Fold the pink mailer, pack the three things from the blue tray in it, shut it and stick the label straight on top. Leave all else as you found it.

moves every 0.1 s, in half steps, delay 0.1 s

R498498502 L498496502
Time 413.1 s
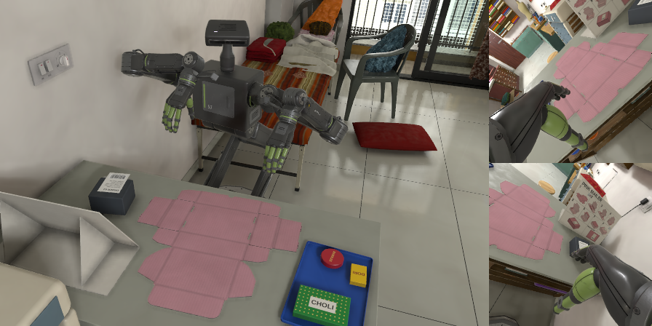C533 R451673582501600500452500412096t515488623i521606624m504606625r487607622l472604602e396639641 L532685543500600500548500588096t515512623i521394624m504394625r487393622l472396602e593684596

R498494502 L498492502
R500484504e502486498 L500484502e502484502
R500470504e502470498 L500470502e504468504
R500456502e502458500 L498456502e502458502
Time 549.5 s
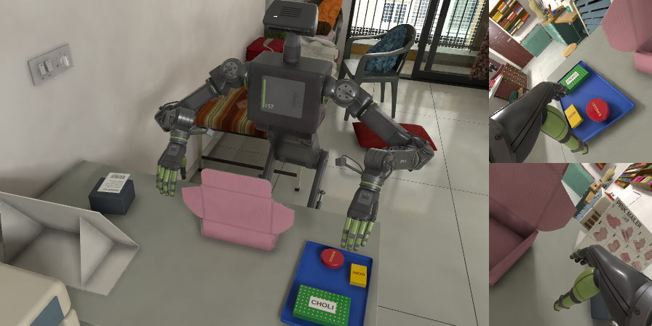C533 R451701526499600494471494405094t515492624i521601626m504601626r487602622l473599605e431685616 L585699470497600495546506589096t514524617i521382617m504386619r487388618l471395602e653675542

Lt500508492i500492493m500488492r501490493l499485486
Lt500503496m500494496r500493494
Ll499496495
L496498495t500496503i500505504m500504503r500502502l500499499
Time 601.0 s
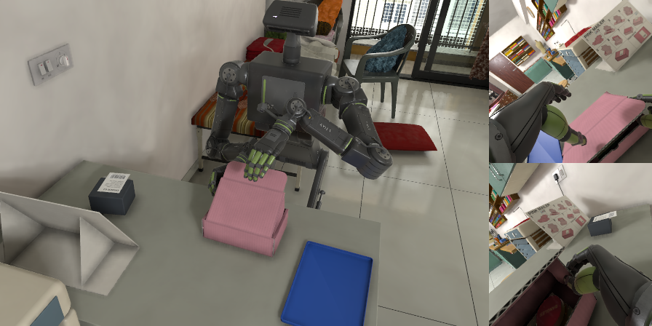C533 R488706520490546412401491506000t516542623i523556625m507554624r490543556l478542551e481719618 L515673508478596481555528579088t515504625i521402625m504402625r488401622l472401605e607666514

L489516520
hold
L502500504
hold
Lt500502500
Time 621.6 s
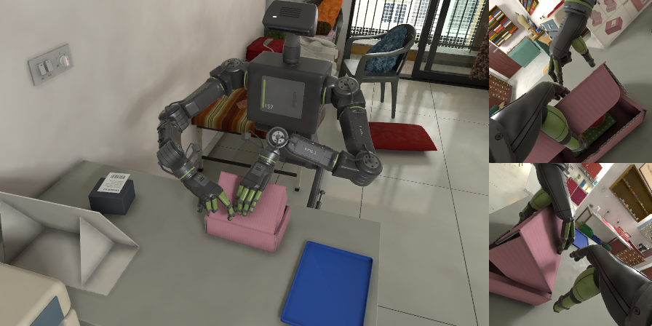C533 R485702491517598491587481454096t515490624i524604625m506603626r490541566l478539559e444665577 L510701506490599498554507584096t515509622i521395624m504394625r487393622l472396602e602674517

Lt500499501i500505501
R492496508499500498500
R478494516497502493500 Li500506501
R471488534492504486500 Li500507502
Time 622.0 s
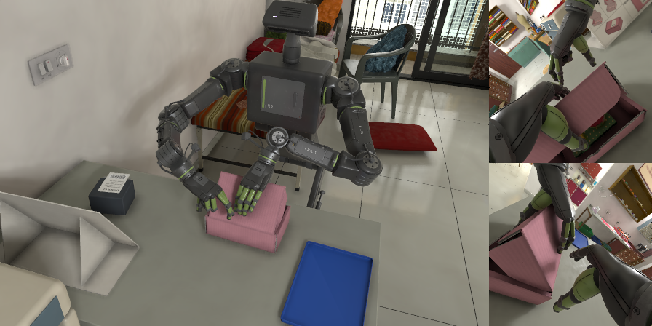C533 R483701492519598490586479454096t515490624i524604625m506603626r490541566l478539559e443666579 L510701506490599498554507584096t515511623i521395624m504394625r487393622l472396602e602674517

R481480562489506479500 Li500510503
R493484577489506479500 Li500512503
R505498563492504486500
R510508539497502493500 Li500511503
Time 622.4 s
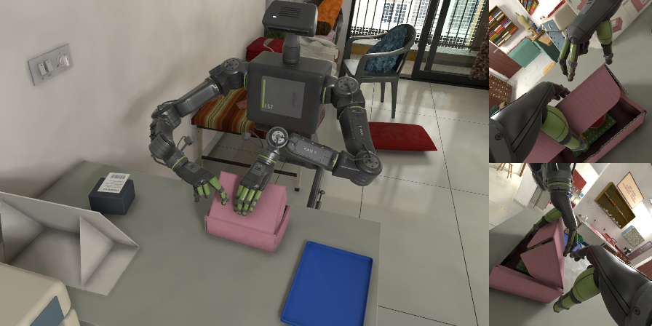C533 R481698504530594482581465453096t515490624i524604625m506603626r490541566l478539559e435672592 L510700507490599498554507584096t515511623i521397625m504394625r487393622l472396602e602674517

R507506517 Li499512503
R503500503 Li499511503
hold
hold
hold
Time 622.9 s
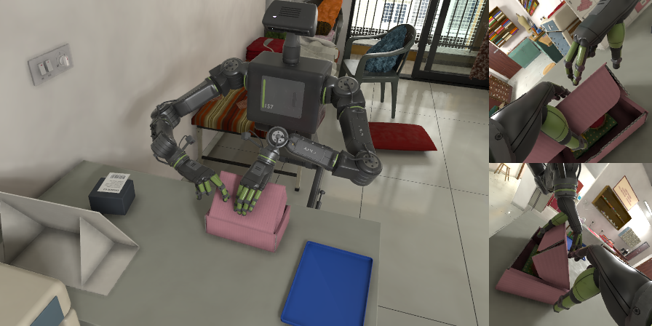C533 R482700508532593481580463453096t515490624i524604625m506603626r490541566l478539559e433675598 L510700507489599498554508584096t516510623i521398626m504394625r487393622l472396602e602674517

Li500510502
R502498499
Li500509502
R503498501
hold
R503498501
hold
hold
Li499510502
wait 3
R506502508499502498500 L503498507498506501500t499498500
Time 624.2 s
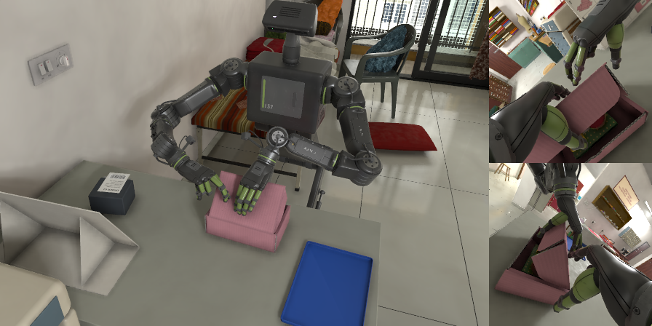C533 R482700507532593481580463453096t515490624i524604625m506603626r490541566l478539559e433675597 L510700507489599498554508584096t516510623i521398625m504394625r487393622l472396602e602674517

R508506514 L504494516494510502500
R507508517500502500500 L505494517493506503500t499498500i500510502
R506508515 L506494515490502506500t499498501
R506512515 L507494512485502511500t500498501
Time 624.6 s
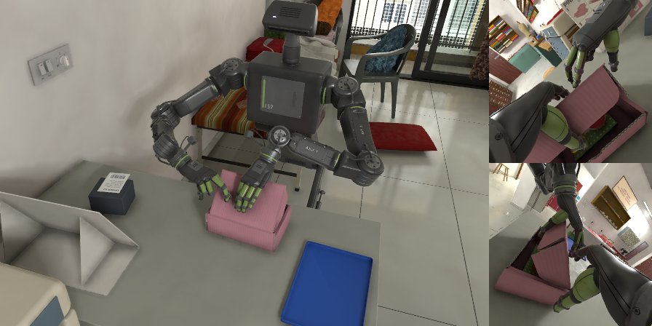C533 R483701509532593480579462452096t515490624i524604625m506603626r490541566l478539559e432676600 L510700508487599494557512581096t515509623i520402626m504394625r487393622l472396602e604675518

R505512513e496500510 L506494510481502512500
R505514513 L505498507485500511500
R507516512i501498501 L503502503490500508500i501502500
R507520512i502496501 L502502499492500506500t500498500i501500500
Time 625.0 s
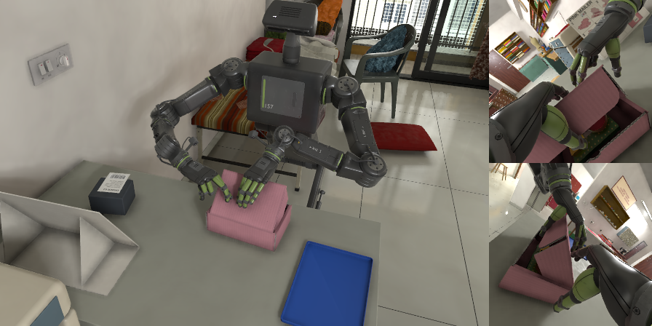C533 R484703512533592480579462451096t515490624i522606624m506603626r490541566l478539559e431676603 L511699510479596482556526579095t515510623i520407627m504394625r487393622l472396602e608678519

R507522512i503495502 L502500499493500505500
R506520510i503493503 L503496501493500505500i500492499
R508518508i503491503 L503492503493500505500i500488497
R507514506i503490503 L503492503495500504500
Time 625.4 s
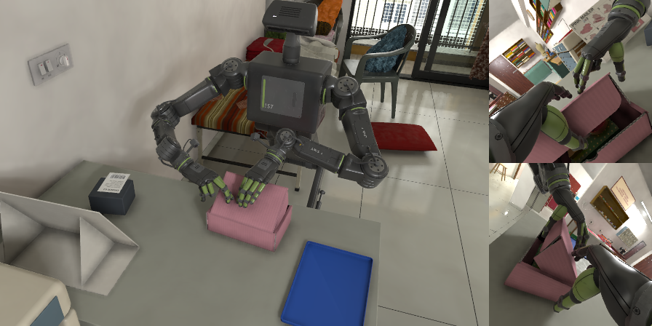C533 R484706513533592479578461451096t515490624i523609623m506603626r490541566l478539559e431678604 L511700510475594477555533577096t516510623i521405627m504394625r487393622l472396602e610680521

R504508505i502491503 L503496501t499498500i500495498
hold
Ri501491503 Lt498498500
hold
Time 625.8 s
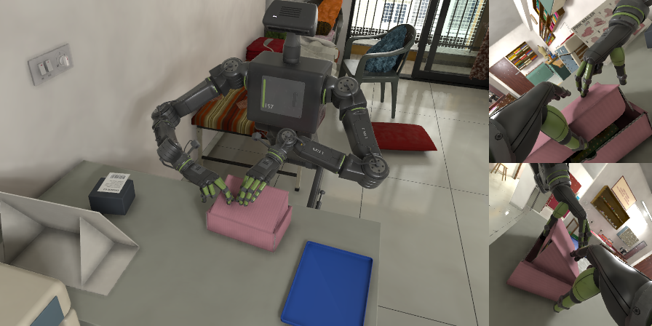C533 R485707514533592480578461451096t515490624i524606624m506603626r490541566l478539559e431678605 L511699511474593475554536576096t516510622i521399626m504394625r487393622l472396602e611680521

hold
Ri501493502
hold
hold
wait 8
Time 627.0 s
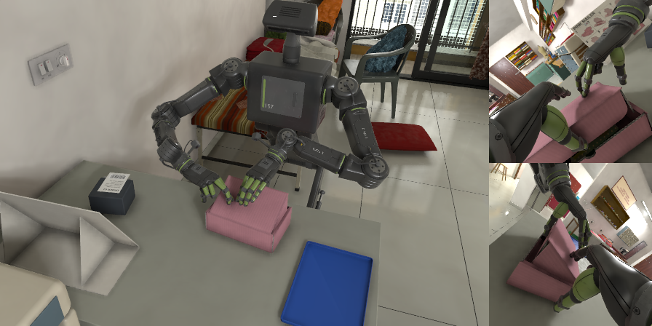C533 R485707514533592480578461451096t515490624i524603625m506603626r490541566l478539559e431678605 L512699511474593475554536576096t516511622i521398626m504394625r487393622l472396602e611680521

hold
Ri500494501 Lt498497501
hold
hold
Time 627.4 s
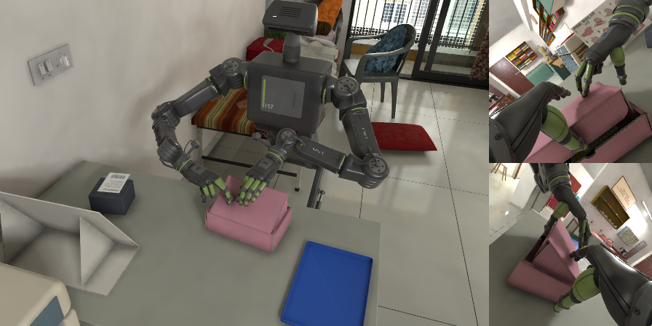C533 R485707514533592480578461451096t515490624i524603625m506603626r490541566l478539559e431678605 L512699511474593475554536576096t515512622i521398625m504394625r487393622l472396602e611680521

hold
hold
hold
Ri502495502
hold
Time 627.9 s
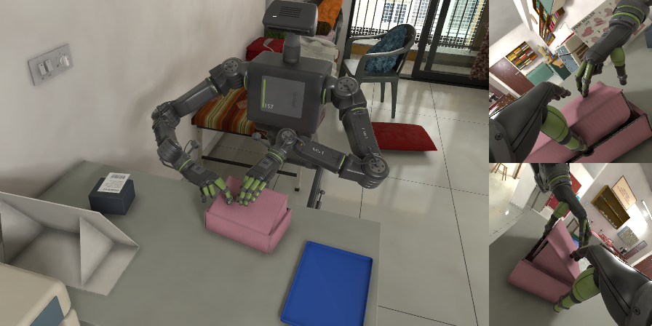C533 R485707514533592480578461451096t515490624i523603625m506603626r490541566l478539559e431678605 L512699511474593475554536576096t514512622i521398625m504394625r487393622l472396602e610680521

Lt500496501
hold
Ri502496501
hold
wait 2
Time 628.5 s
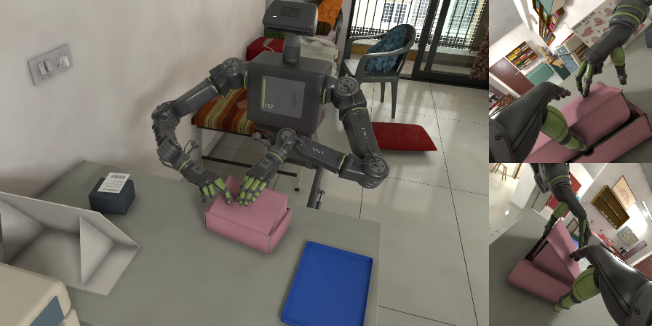C533 R485707514533592480578461451096t515490624i523603625m506603626r490541566l478539559e431678605 L512699511474593475554536576096t514512622i521398625m504394625r487393622l472396602e610680521

R509508511501506502500i502496501 L501496508500508500500
R515512520501514502500 L502496516500516500500t501496501
R512514519501510502500i502497501 L504496516500512500500t501497500
R510516513i502498501 L508496510
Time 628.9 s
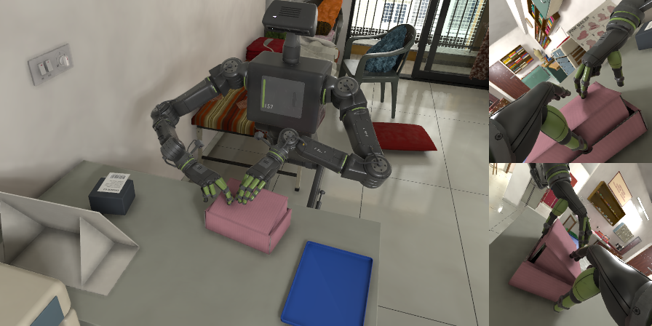C533 R486709516531592477575461446096t515490624i523602625m506603626r490541566l478539559e430679609 L512699513472593477559535572096t515511623i521398625m504394625r487393622l472396602e613679521

R508518508 L509500507503502497500t500496501
R504518505 L510504509510500492500t499493502i500501500m500505500r500505500l500503502
R504516505 L512508514516500487500
R504516505501500502500 L515510520519500483500t499493503i500502500m500505500r500505500l500503502e491484489
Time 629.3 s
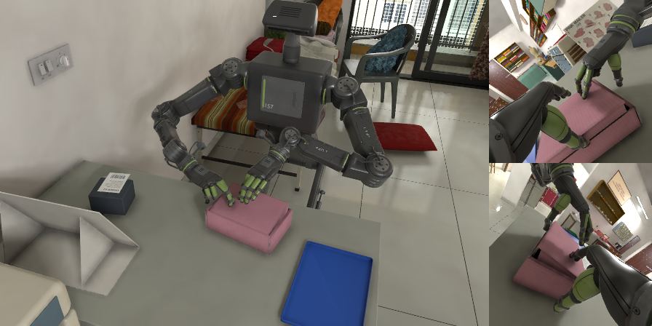C533 R487712517531592477575461446096t515490624i524603625m506603626r490541566l478539559e430680610 L514700515478596484562527574090t515505624i521402627m504398625r488397622l472398604e613678521

R504516505i501498501 L517512525521500483500t500498501i500499499m500505500r500505500l500504502
R502516504 L521514530525500481500t500501500i500503499m500505500r500505500
R503514501 L521514530525500481500t500504499i500503498m500505500r500505500l501504502
R503512501i500499500 L519512525521500483500m500505500r500505500l500504502
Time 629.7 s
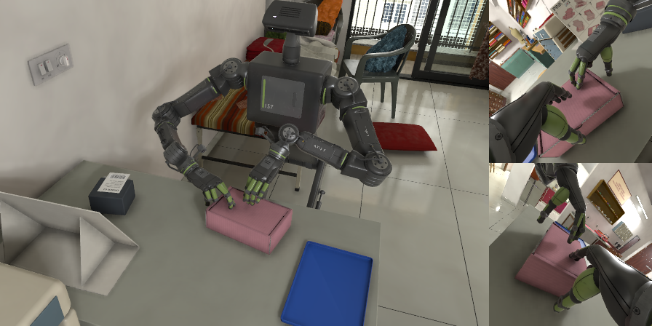C533 R487714517532592477574461446096t515490624i525602626m506605625r490541566l478539559e431681610 L519704522491600501564505577084t515504625i521408627m504404625r488403622l472404607e611676519

Rm500499500 L514510514516500487500i500499499m500504500r500504500
Ri499500500 L509510505511500491500t500496501m500501500r500503500
L504506500507500495500t500487502i500504501m500502500
Rm500498500 Lt500496500i500502500m500501500
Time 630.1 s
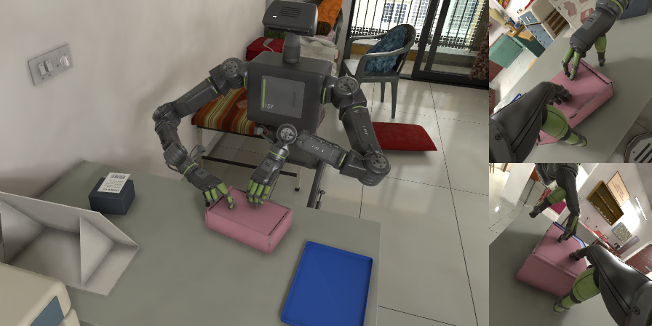C533 R487714517532592476574460446096t515490624i524603625m506605625r490541566l478539559e431682610 L521706524499600510564493577080t515502626i521408626m504407625r488407622l472407608e610676519

hold
Rm501497501 Lt500503498
Ri499500500 Lt500499499
Rm501496501 Lt500499500
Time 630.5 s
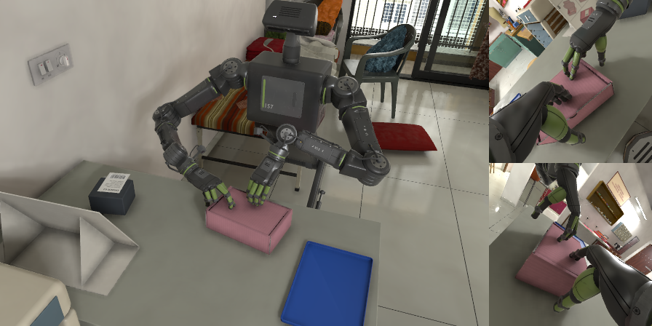C533 R487715517532592476574460446096t515490624i524603625m506605625r490541566l478539559e431682610 L521706524499600510564493576078t515501625i521409626m504407625r488408622l472407608e610676519

R497490508498498505500m501496501 L503488497t500493501i500504500m500504500r500503500l501502501
R487456516490496508500 L505466487500502500500t501484501i500509500m500507500
R471438529484508509500t500505500i500496500m500494500 L507456465500504500500t501483500i500510500m500506500r500507500l500506501
R453452554483528505500t500505501m499497500e459454593 L511462437500508500500t501479498i500512499m500508500r500508500l500507501
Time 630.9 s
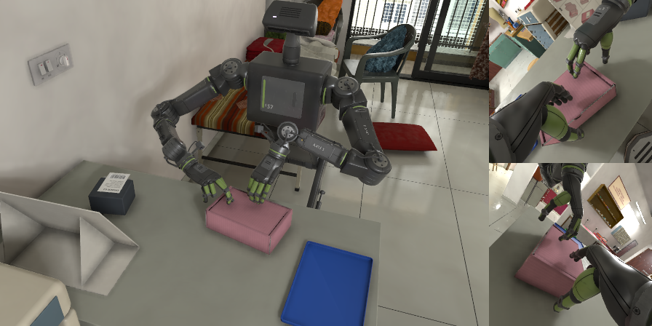C533 R484709519529591471576460449096t515490624i523602625m507602626r490541566l478539559e429680612 L521701521499599510565493576061t515490625i521415626m504412625r488410622l473409608e610674518

R441470572485542500500t500506501i501492500m499495500 L514472420498512501500t499501499i500507500m500509500r500509500l500510500
R439480577489544494500t500505500m500495500 L516476413498512501500t499499499i500511500m500512500r500512500l500512500
R438484576490542491500t500510500i500496498m500490500 L517476411498512501500t499492500i500511500m500512500r500512500l500511500
R434486571492540490500i500495499m500495500 L515476411499512503500t500491500i500512500m500511500r500512500l500512500
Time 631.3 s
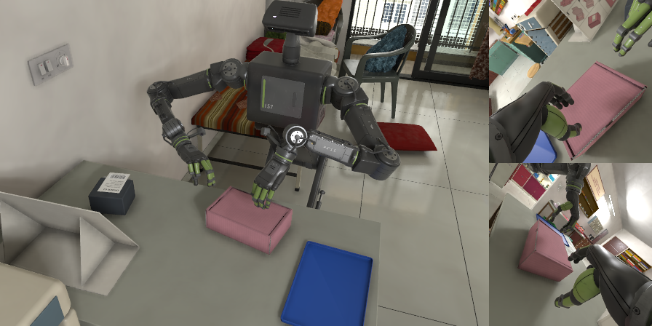C533 R471702534519587455557453433080t515499625i524593626m506595625r490541566l478539559e422668637 L524695504500600510571493570041t515482624i521428625m504424625r488423622l473423609e615668517

R441488561494534492500t500510500i500491500m500490500 L512482430499508503500t500491500i500511500m500511500r500512500l500512500
R459492543495524493500t500504500i500498500m500497500r500500499 L507490469t500491500i500505500m500511500r500512500l500511500
R467496529496518495500i500497500m500496500 Lt500492500i500505500m500505500r500505500l500505500
R468496526496514495500i500501500 Lt500497500m500505500r500504500l500503500
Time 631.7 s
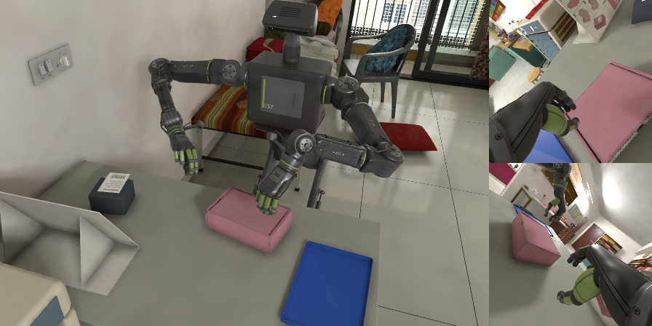C533 R458700546512584446537446424063t515508625i524587626m506586625r490541566l478539559e421648657 L525692492499600509575494566013t515467624i521440626m504439625r488439622l472438609e617665516

R467496529496514495500t500508500i500495500m500495500r500500498l501500499 Li500501500m500501500
R450498536494518492500t500503500m500495500r500500501l500500501 Lt501493497i500505498m500503499
R430500545491522489500t500506500i500493500m500495500l500500501 Lt500498499i500502499m499500500
R416504548488524488500m500495500 Lt501492498i500505499m500502500
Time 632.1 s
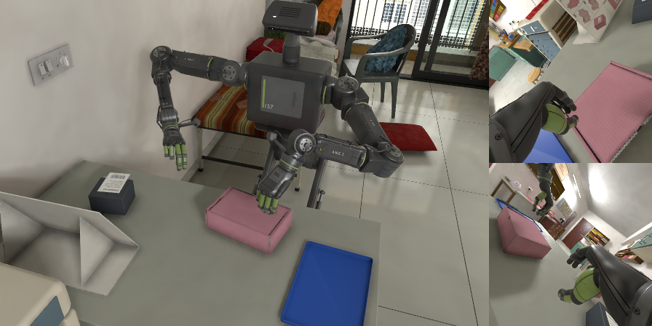C533 R449700552510581442525441423055t515512625i524582626m506581626r490540566l479539559e423640661 L525693492499600509574494566006t516463623i521444625m504441625r488441622l472439609e617665516

R410506544486520486500t500506500i500495500m500495500 Lt501487496i500507498m500504499
R407510537482516484500t500503500i500495500m500495500 Lt502482493i500509497m500505498
R405514533478512483500t500504500i500494500m500495500 Lt499507503i500495502m500499501
R407516532473508483500t500504500i500494500m500495500 Li500495501
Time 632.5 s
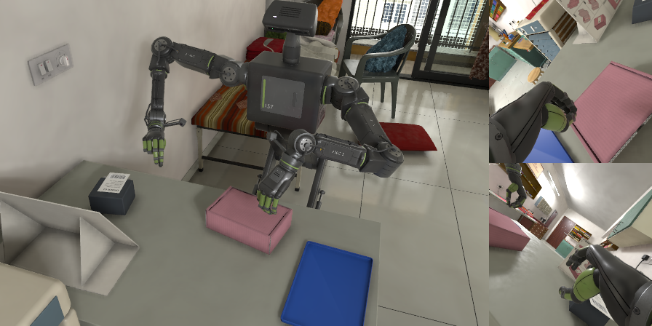C533 R429702561510572431507431428043t515517625i524576626m506575626r490541567l478539560e424631663 L525693492499600509574494567000t516455621i521446624m504445624r488441622l472439609e617665516

R405516533470504484500t500504500i500494500m500495500
R406516530466502486500t500505500i500495500m500495500
R410516529462500488500t500505500m500496500 Lt500501500
R434518513469498493500t500503499i500497499m500498499r500500499
